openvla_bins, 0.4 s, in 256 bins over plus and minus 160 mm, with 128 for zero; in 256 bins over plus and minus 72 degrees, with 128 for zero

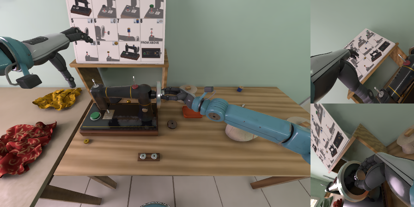R 38 -41 504, -100 0 0, 0 -49 87, 29, tips 13 24 124, 25 67 125, 6 68 125. L -236 -132 366, 18 17 97, -26 96 -12, 96, tips 15 32 111, 21 -124 111, 4 -125 112. Base. Head 0 46. Camera 538, 0 -70 -72

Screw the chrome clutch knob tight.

129 129 129 53 129 128 36 129 128 128 128 128 128 128 128 128 128 128 128 128 128 128 255 128 128 128 128 128 128 128 128 128 128 128 128 128 128
